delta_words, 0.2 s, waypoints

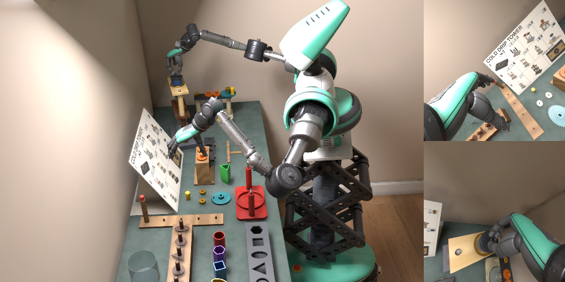R -231 863 1925, -1 100 -4, -87 1 49, 9, tips 15 35 124, 23 58 124, 7 61 125, -10 43 56, -22 42 51. L -152 918 1346, 0 100 0, 98 0 -21, 96, tips 15 12 123, 21 -106 124, 4 -106 125, -12 -107 122, -28 -104 102. Base. Camera 1226, -4 54 84, 100 8 0

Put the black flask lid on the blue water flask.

R down 3 tipaway 0 close 9t502512496i499496499m499492497r500500500l500500500 L right 1 up 1 tipaway 0 B500499500
